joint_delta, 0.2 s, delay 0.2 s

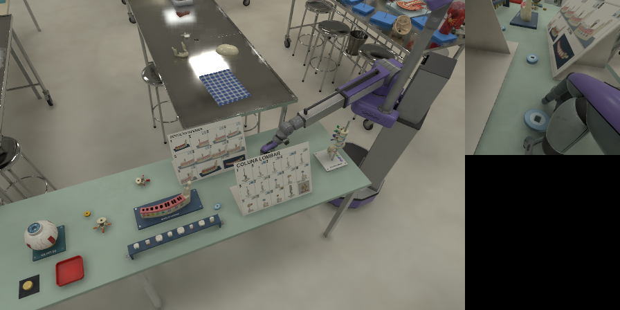R joints -65 77 256 8 -35 29, 375 796 14, -30 32 -90, 77 64 -3, 35, tips 15 10 122, 15 85 123, 7 36 86, -9 32 78, -18 32 70. Torso joints 606. Base. Camera -82 1839 1390, 36 -53 -76, -81 -59 3

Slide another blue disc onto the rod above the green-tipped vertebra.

R500500500500500500485t501510499i501488500m500498496r500499496l502499496 B500500500
